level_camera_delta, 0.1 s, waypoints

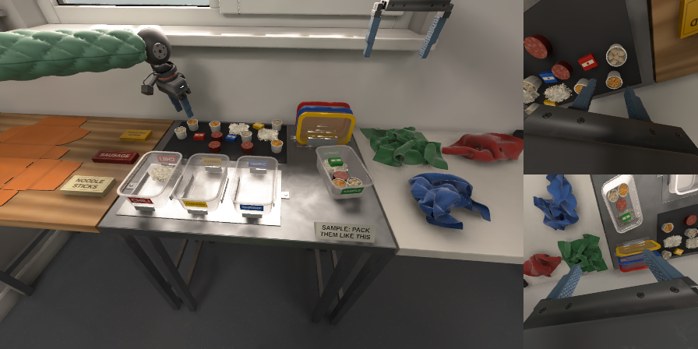R 296 129 543, 0 100 0, -100 0 8, 110. L -268 352 709, 11 97 19, -78 -3 63, 52. Head 5 42. Camera 1268, 0 68 74, 100 0 0

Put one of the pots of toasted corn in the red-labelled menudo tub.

R500500500500500500500 L504522525499492497500
